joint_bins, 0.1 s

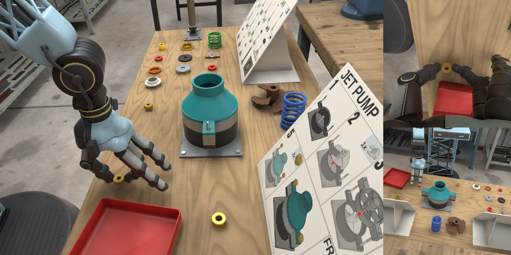R joints 41 40 24 115 -30 31 14, 608 -219 36, 0 0 -100, 98 -18 0, 23, tips 0 -26 176, 30 106 171, 0 21 177, -30 107 171. Torso joints 472. Base. Camera 775 -712 536, 2 78 -62, 99 -10 -9

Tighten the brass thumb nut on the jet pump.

129 126 129 128 129 130 127 14 128 128 128 128 127 128 128 127 128 128 130 127 128 128 128 128
